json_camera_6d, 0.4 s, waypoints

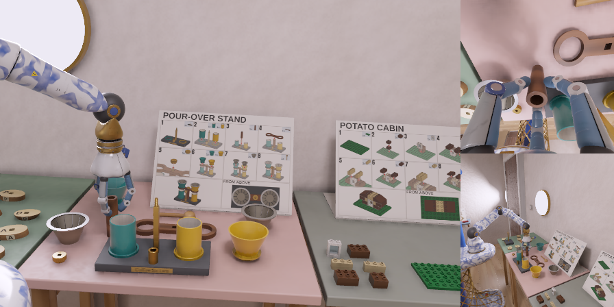R -298 134 1040, -6 95 30, 79 23 -57, 26, tips 0 -21 147, 18 11 147, -18 11 147. Base. Camera 537, 5 -95 -30
{"arm": {"position": [-0.298, 0.134, 1.040], "rotation": [0.616, -0.202, 0.761, 0.785, 0.230, -0.575], "gripper": 0.026, "thumb": [0.000, -0.021, 0.147], "index": [0.018, 0.011, 0.147], "middle": [-0.018, 0.011, 0.147]}, "base": [0.000, 0.000, 0.000]}

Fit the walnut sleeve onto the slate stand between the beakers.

{"arm": {"position": [-0.291, 0.104, 1.026], "rotation": [0.617, -0.203, 0.761, 0.785, 0.230, -0.575], "gripper": 0.010, "thumb": [0.000, -0.009, 0.141], "index": [0.002, 0.001, 0.137], "middle": [-0.001, 0.001, 0.137]}, "base": [0.000, 0.001, -0.001]}
